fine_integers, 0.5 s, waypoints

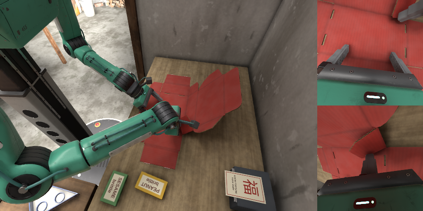R 575 -105 35, 27 41 -87, -5 -90 -43, 0. L 474 -10 18, 67 -11 -73, -17 -99 0, 109. Base. Camera 534 -483 633, -7 62 -78, 100 7 -3
57541,-10454,3459,-26754,1533,-3582,0,47390,-951,1814,28560,-2409,11288,10934,0,0,0

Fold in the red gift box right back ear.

50142,-11692,1858,-28153,2230,-1346,0,47372,-449,1728,28124,-3019,6513,11000,17,6,2
